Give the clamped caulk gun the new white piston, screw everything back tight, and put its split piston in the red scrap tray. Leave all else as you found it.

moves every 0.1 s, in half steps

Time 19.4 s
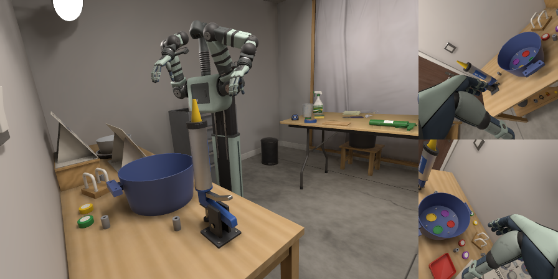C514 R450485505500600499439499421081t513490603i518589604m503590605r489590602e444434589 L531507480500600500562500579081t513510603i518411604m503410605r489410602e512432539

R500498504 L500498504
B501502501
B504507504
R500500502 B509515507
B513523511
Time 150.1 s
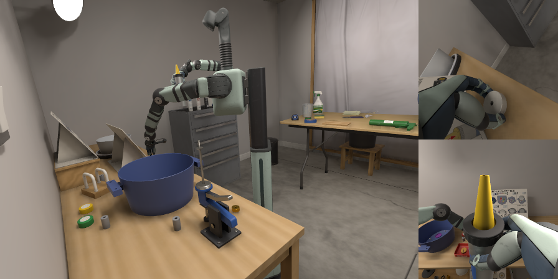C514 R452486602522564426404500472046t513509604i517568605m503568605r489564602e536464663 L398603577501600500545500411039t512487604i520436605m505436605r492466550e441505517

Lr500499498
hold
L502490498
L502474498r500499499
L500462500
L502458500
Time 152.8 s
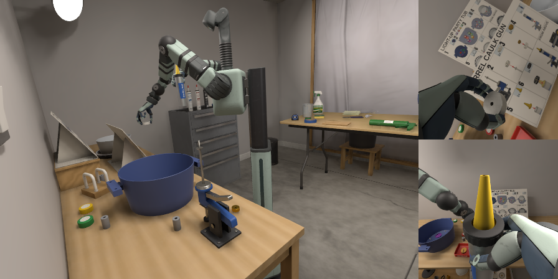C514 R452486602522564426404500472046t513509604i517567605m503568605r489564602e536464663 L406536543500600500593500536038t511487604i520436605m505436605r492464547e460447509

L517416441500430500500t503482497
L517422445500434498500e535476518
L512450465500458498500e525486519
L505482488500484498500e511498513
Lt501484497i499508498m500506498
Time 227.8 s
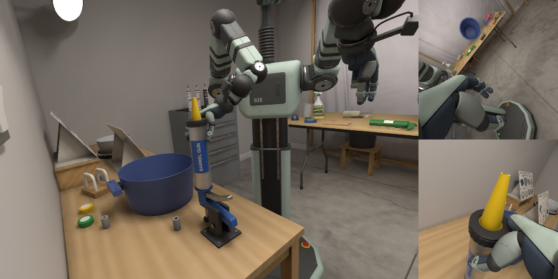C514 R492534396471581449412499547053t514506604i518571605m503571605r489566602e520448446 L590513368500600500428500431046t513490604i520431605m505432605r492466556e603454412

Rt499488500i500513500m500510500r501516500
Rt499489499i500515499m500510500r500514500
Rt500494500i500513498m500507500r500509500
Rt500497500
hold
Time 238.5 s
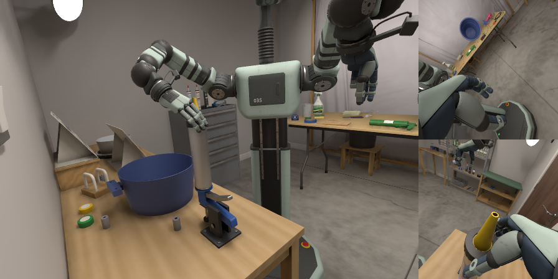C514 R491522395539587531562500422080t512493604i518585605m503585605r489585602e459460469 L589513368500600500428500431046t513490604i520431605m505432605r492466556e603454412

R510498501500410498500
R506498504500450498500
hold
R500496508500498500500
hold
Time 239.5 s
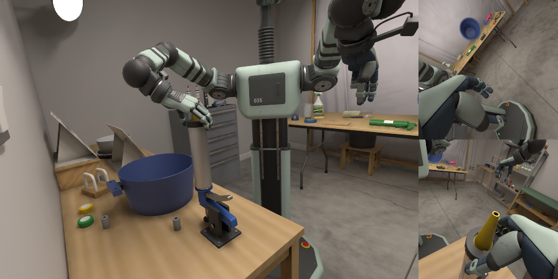C514 R491522395523587544589500454070t513498605i517581605m503581605r489582602e465465456 L589513368500600500428500431046t513490604i520431605m505432605r492466556e603454412

Rt500505500i500496500m500495500r500496500
Rt500505500i500496500m500495500r500496500
Rt500505500i500496500m500495500r500496500
Rt500505500i500496500m500495500r500496500
Rt500499500i500496500m500495500r500496500
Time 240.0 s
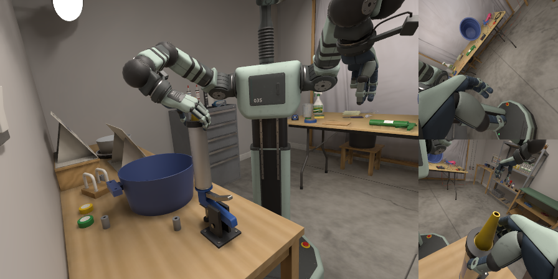C514 R491522395523587544589500454058t513504605i517575605m503574605r489576602e465465456 L589513368500600500428500431046t513490604i520431605m505432605r492466556e603454412

Rt500499500i500496500m500499500r500496500
Rt500503500i500499500r500495500
Rt501516500i500494500m500497500r500495500
Rt501527497i500488499m500493499
Rt502531495i500485499m500491499
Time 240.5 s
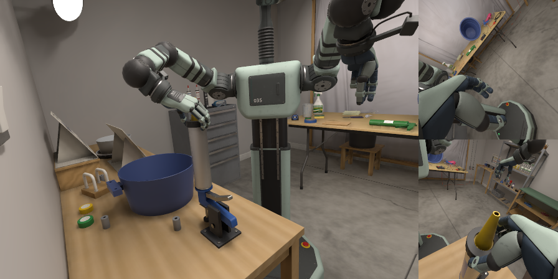C514 R491522395523587544589500454054t513506605i518573605m503573605r489569602e465465456 L589513368500600500428500431046t513490604i520431605m505432605r492466556e603454412

R502498502500512500500i500484499
R502498502500550502500i499482498m501489498r500498500
R500498504500586502500
R498500506500602500500t502531494i499484498
R500500504500606500500e464482602
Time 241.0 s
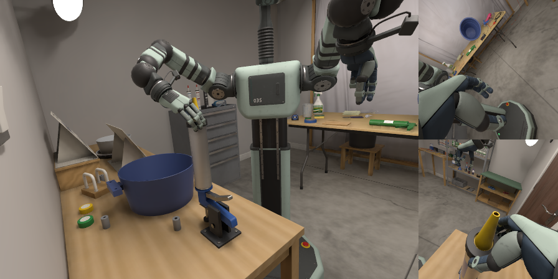C514 R491522395545586523545500411054t512505605i518572605m504572605r489567602e458459472 L589512369500600500428500431046t513490604i520431605m505432605r492466556e603454412

R502500504500604502500
R504500502500604502500
R506500502500602502500
R506500502500602502500t504532495m500492499
R508502502500596502500e547450475
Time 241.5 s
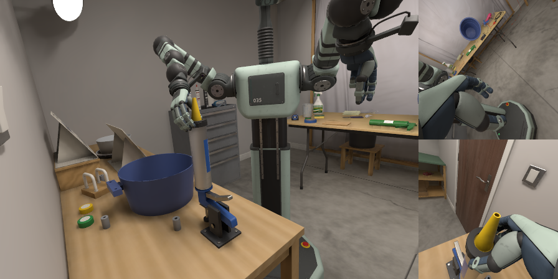C514 R491522396545587478454501411054t511505604i518571605m503571605r489567602e458452489 L589512369500600500428500431046t513490604i520431605m505432605r492466556e603455412

R508502500500594502500e555458441
R508502500500592502500e569464410
R510502497500590502500e604458392
R512502495500592502500e640458390
R514500495500598502500e660472395
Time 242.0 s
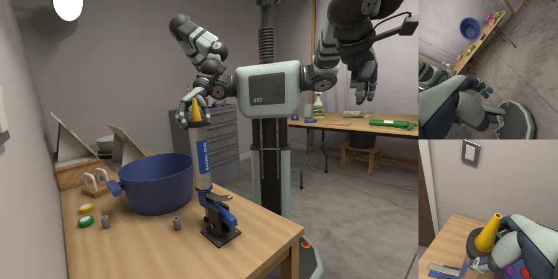C514 R491522396513587452403501475054t510505604i517571605m503572605r489567602e481441469 L589512369500600500428500431046t513490604i520431605m505432605r492466556e603455412

R514502493500604502500t507532495e681486411
R512502493500604502500e678506430
R512500491500604504500e650536431
R509500489500604504500e608568420
R509500489498576502500t507530495i500483499m501489499r500495499e562566436
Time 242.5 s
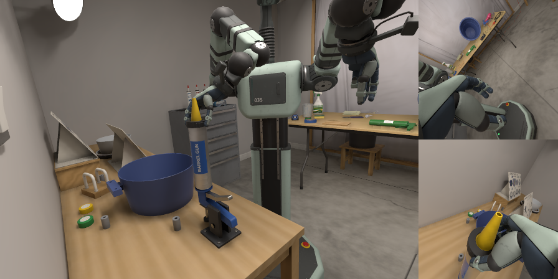C514 R492522396468587462423499563054t511508605i517574605m502574605r489568603e519445449 L590513368500600500428500431046t513490604i520431605m505432605r492466556e603455412

R506500492498536500500
Rt507527495i500479498m501485498
R502500496
R502500494500500500500
R502500494
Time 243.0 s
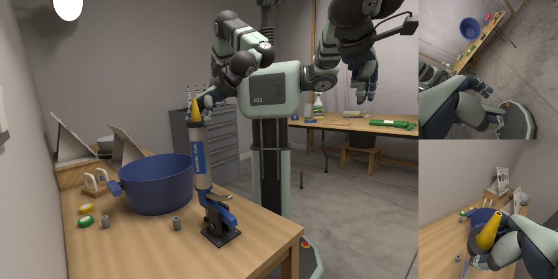C514 R492522396465587465428500570054t512508605i517575605m502575605r489567602e522449445 L590512369500600500428500431046t513490604i520431605m505432605r492466556e603455412

Rt505524496i500481499m501487498r501497500
Rt502511499i500491500m501494499r500499500
Rt500499500i501500500m500500501r500500499
Ri500501500m500501500r500501500
hold
Rt501500500i500500501m501500500r501500500
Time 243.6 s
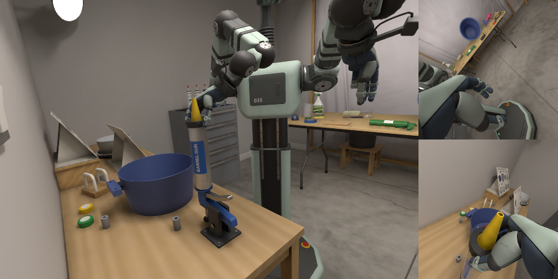C514 R492522395465587464429500570058t512507605i516577605m502578605r488570602e522449445 L590513368500600500428500431046t513490604i520431605m505432605r492466556e603455412

Rt500498500i500501500m501500500r501500500
Rt500494500i500505500m501504500r501505500
Rt500489500i501509500m501508500r501512499
Rt501488499i501508499m501512499r501517499
Ri501505499m501508499r501513499
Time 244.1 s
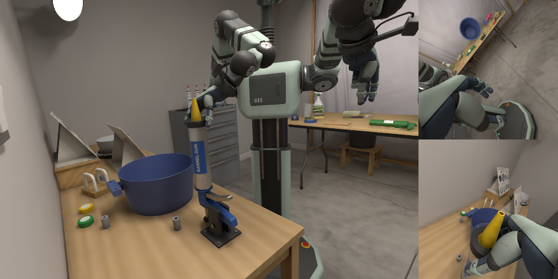C514 R492522394465587464428500570079t512495604i517586605m503588605r489585602e523449445 L590513368500600500428500431046t513490604i520431605m505432605r492466556e603454412

Rt501496500i500501500m500502500r500504500
Rm500498500
R498498504500472500500i500498501m500497501e489474523
R494500506500432500500t500501500m500497500r500499500e467442556
R493500510500406498500i500498500e432436570
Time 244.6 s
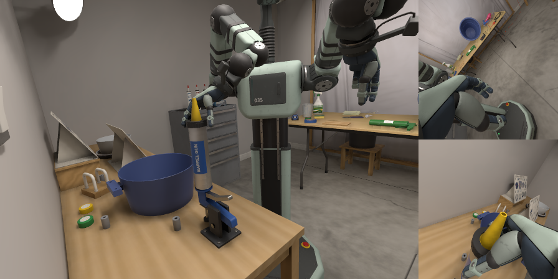C514 R492522394478587455410499543080t513493604i517586605m503586605r489586602e520443451 L590513368500600500428500431046t513490604i520431605m505432605r492466556e603454412

R493500510500400496500i500499500e408450569
R490500505500398498500e390464570
R490502501500398498500
R492500498500402498500
R494498500500410498500
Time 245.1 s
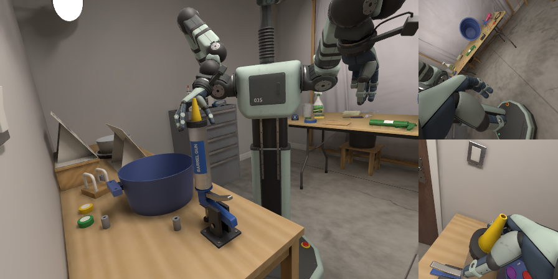C514 R492523395523587457411500454079t513494604i517585605m503585605r489586602e489435472 L589513368500600500428500431046t513490604i520431605m505432605r492466556e603454412

R494498500498412498500
R494498498498414498500
R494498498500414500500
R496498496500408500500
R500500494500400500500
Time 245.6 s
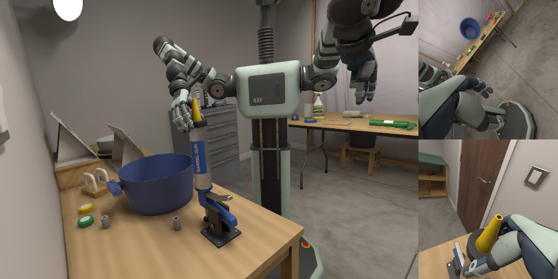C514 R491522395548587487474500403079t513494604i517585605m503585605r489586602e458452488 L589512369500600500428500431046t513490604i520431605m505432605r492466556e603454412

R500500496500396500500
R500498496500398498500
R502498498500398498500
R506498500500398500500
R508498500500398500500
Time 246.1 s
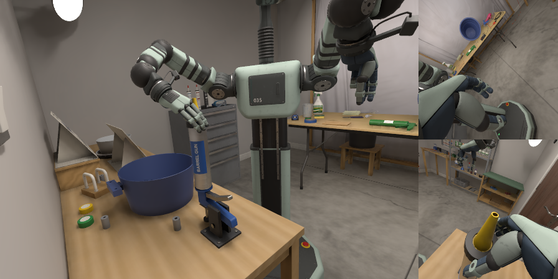C514 R491522395538587532564500423079t513494604i517585605m503585605r489586602e458460471 L589513368500600500428500431046t513490604i520431605m505432605r492466556e603454412

R508498502500400498500
R508498504500432498500
R504498506502472500500
hold
R500498506500500500500
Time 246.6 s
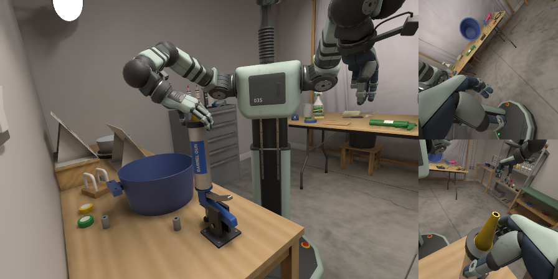C514 R491522395523587544589500454079t513494604i517585605m503585605r489586602e465465456 L589513368500600500428500431046t513490604i520431605m505432605r492466556e603454412

hold
Rt500502500i500498500m500499500r500498500
Rt500506500i500495500m500495500r500495500
Rt500506500i500495500m500495500r500494500
Rt500506500i500495500m500495500r500494500
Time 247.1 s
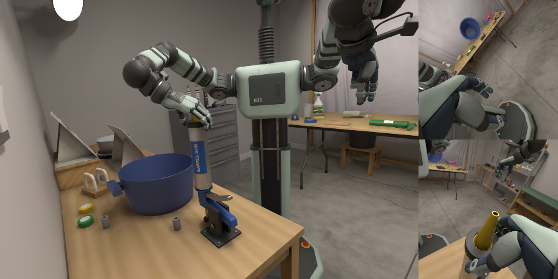C514 R491522395523587544589500454068t513499604i517580605m503581605r489581602e465465456 L589513368500600500428500431046t513490604i520431605m505432605r492466556e603454412

Rt500506500i500495500m500495500r500494500
R502498504t500507500i500495500m500495500r500494500
Rt500506500i500495500m500495500r500494500
Rt500501500i500495500m500495500r500494500
Ri500499500m500495500r500495500
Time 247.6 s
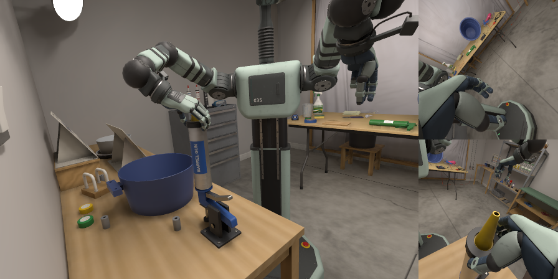C514 R491522395523587544589500454058t513504604i517574605m503574605r489571602e465465456 L589513368500600500428500431046t513490604i520431605m505432605r492466556e603454412

Rm500495500r500495500
Rt500511500i500495500m500499500r500498500
Rt501523499i500489500m500496500
R502498502500502500500t502532495i500484499m500493499
R500498502500534500500i500484499m500492499
R500498502500576502500t501531494i499482498m500490498r500499500
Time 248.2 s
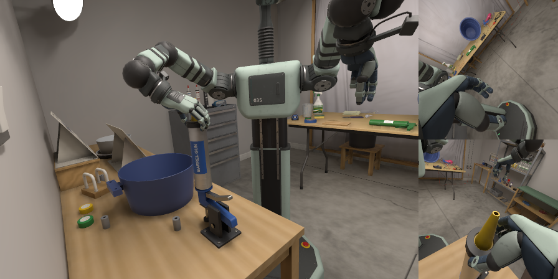C514 R491522395527586542584500446054t514506605i518573605m503573605r489568602e463464459 L589513368500600500428500431046t513490604i520431605m505432605r492466556e603454412

R500498504500600502500
R500498504498602502500i499483498m500491499e460480604
R500500502498602502500t502531494
R502500502500604502500
R504500502500604500500
